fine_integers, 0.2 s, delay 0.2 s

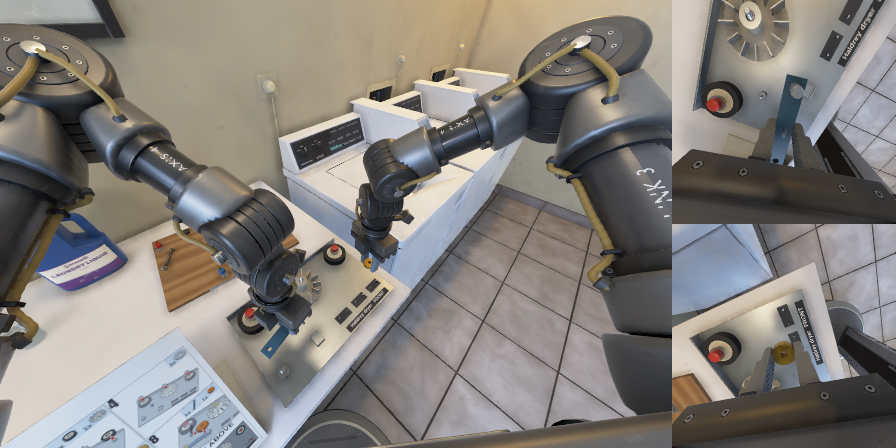R 479 -127 131, 0 0 -100, -86 -51 0, 27. L 336 77 132, 0 0 -100, -63 -78 0, 23. Base. Camera 132 -7 613, 72 -6 -69, -9 -100 0
47862,-12711,13058,27278,-15520,5,2731,33647,7722,13205,-29626,10412,-23,2341,0,0,0

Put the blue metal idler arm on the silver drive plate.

47876,-12723,13065,27342,-15559,-57,2134,31296,6344,12949,-28407,13382,-25,1477,-1,0,-1
